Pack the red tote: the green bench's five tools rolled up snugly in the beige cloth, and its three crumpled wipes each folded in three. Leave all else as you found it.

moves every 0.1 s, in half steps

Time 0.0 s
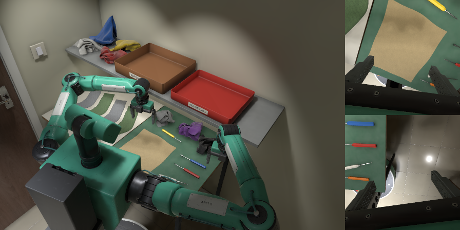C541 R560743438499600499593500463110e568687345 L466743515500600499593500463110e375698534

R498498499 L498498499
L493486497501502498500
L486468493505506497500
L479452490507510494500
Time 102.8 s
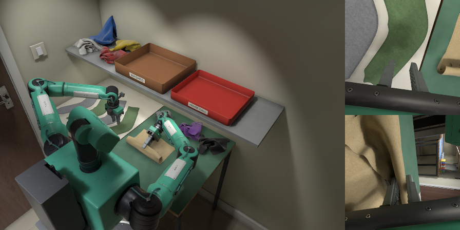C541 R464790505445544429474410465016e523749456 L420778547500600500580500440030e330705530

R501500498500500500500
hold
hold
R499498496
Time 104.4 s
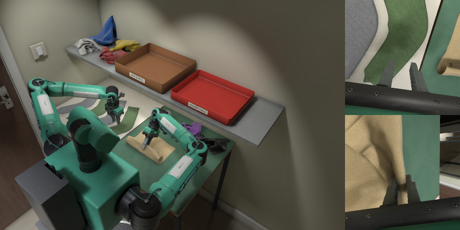C541 R465790505463579451452439437016e534737453 L420778547500600500580500440030e330705530

R500500500523500482500
R502502500525500482500
R502500500525500482500
R501500498523500482500e509464496
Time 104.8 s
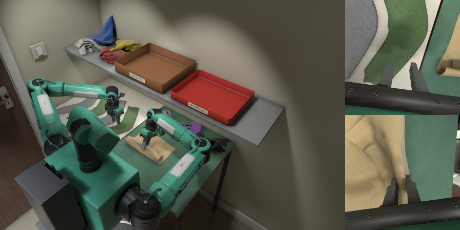C541 R465791506474591467445458428016e537731451 L420778547500600500580500440030e330705530

R502500500523500482500
R502502500523500482500
R502502500523500482500
R502500500523500482500
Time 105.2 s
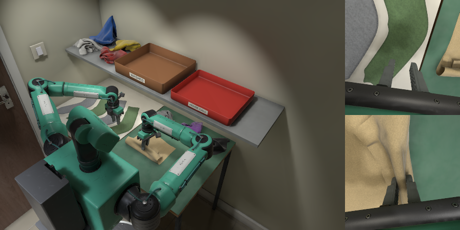C541 R465792506487598483441479422016e538723451 L420778547500600500580500440030e330705530

R500498500521500485500
R500500500519500485500
R502500500519500485500
R501498498517500486500
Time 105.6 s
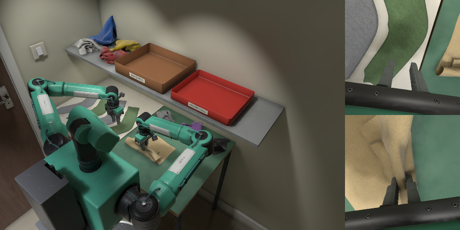C541 R465792506498600498439497420016e538718451 L420778547500600500580500440030e330705530

R501498498516500488500
R500500498516500490500
R500498500512500491500
R501498498507500494500
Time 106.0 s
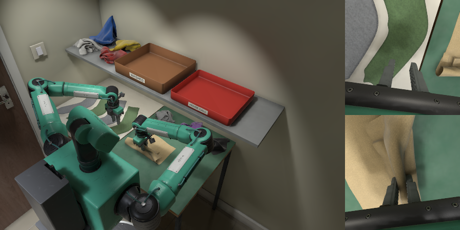C541 R466792507506600508440510421016e537714451 L420778547500600500580500440030e330705530

hold
hold
hold
hold
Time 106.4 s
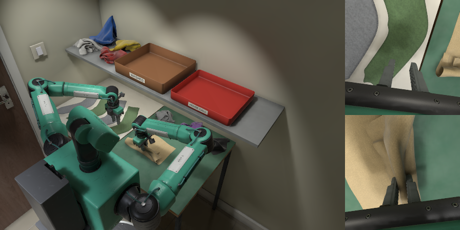C541 R466792506506599508440510421016e537714451 L420778547500600500580500440030e330705530

R500498498500500500510
R500498498498500500509
R499498496
R499500494499500502505
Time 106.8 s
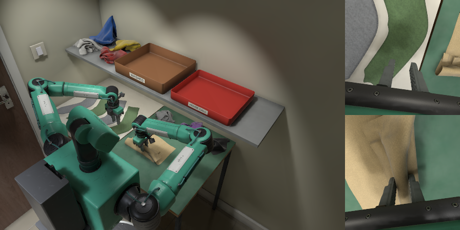C541 R465792506506600507440509421026e537714451 L420778547500600500580500440030e330705530

hold
R499500496498500500503
R499498496498500500500
R499498496499500502500
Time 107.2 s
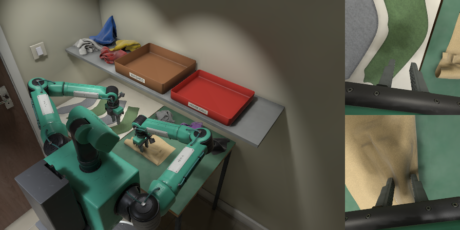C541 R465793506505600506440507421033e537715451 L420778547500600500580500440030e330705530

hold
hold
hold
R500498498498500500513
R500498498498500500532
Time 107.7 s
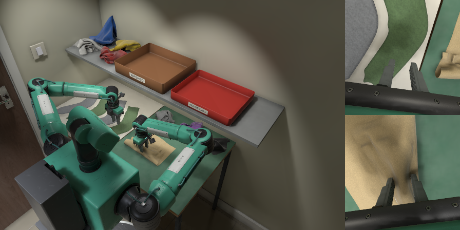C541 R465793506504600505440506421034e537715451 L420778547500600500580500440030e330705530

R499498496497500503500
R501498496497500503523
R501498498497500503500
R500500498497500503500
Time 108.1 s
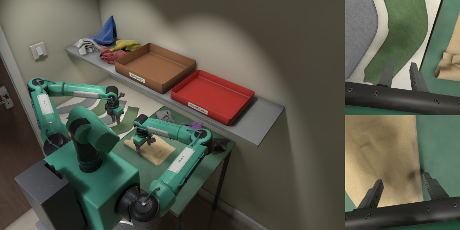C541 R465793506502600502440503420078e538716451 L420778547500600500580500440030e330705530

R500506498
R501512498499500502500
R501514498
R501514498498500500500
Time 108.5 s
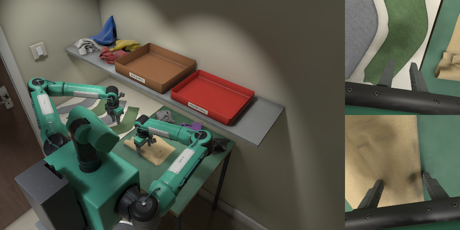C541 R465795506500600501439501420078e538718451 L420778547500600500580500440030e330705530

R500508498
hold
hold
hold
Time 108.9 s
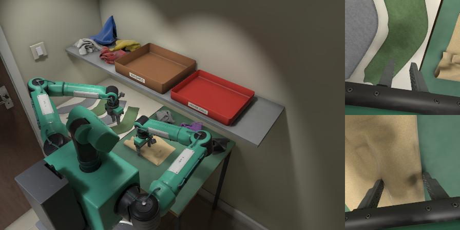C541 R465796506501600500439500420078e537719451 L420778547500600500580500440030e330705530

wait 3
R499498496500500502497
R499498494
R496498493500500500500
R496498493500500500497
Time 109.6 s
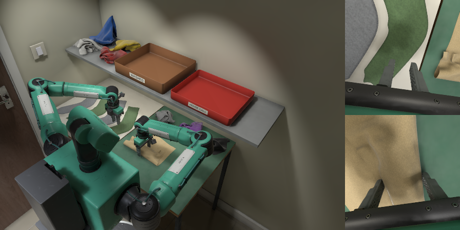C541 R465796505500600500439500420076e538719451 L420778547500600500580500440030e330705530

R496498493
R496498493500500500497
R496498491
R496500491500500500497
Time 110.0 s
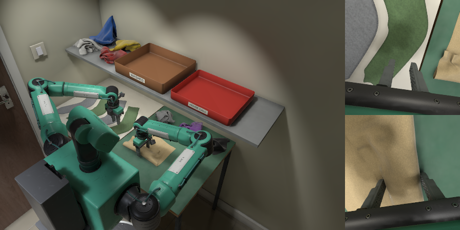C541 R464796504500600500440500420070e538719451 L420778547500600500580500440030e330705530

R496500491
R496498491500500500497
R496498493
R496498493502500500497
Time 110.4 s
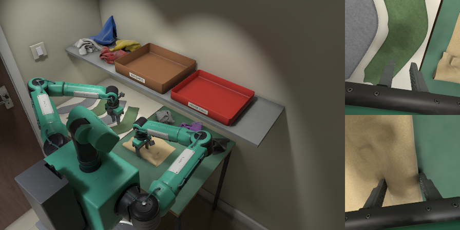C541 R463796503500600500439500420064e538719451 L420778547500600500580500440030e330705530

R496498493
R496498493500500500497
R496498493
R497498495500500500497
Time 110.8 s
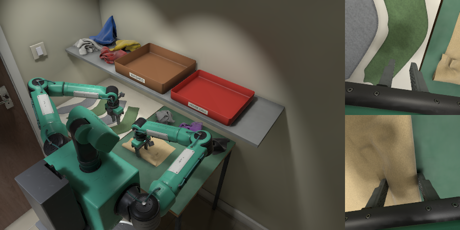C541 R462796502500600500439500420058e537719451 L420778547500600500580500440030e330705530

hold
R500498498500500500497
hold
R501498498500500500497
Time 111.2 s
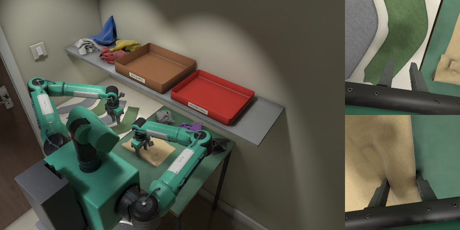C541 R462796502500600500439500420052e537719451 L420778547500600500580500440030e330705530

hold
R499498496500500500497
hold
R500498498500500500497
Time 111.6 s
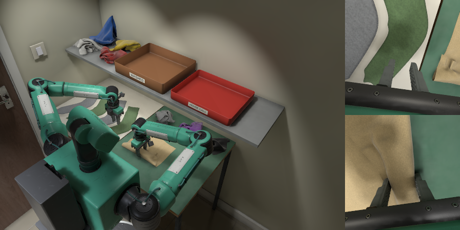C541 R462796501500600500439500420047e537719451 L420778547500600500580500440030e330705530

hold
hold
hold
R501498498502500500504
